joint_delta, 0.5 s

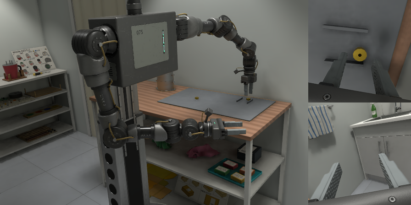R joints -1 -5 -46 91 9 -4 -4, 476 137 932, 80 61 0, 61 -80 0, 64. L joints 89 89 -144 59 -39 25 66, 187 813 858, 0 0 -100, 11 99 0, 42. Torso joints 829. Base. Camera 989 -910 1438, -65 69 -32, 74 67 -7

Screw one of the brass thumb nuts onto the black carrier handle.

L425465470486612535579500 B500500500
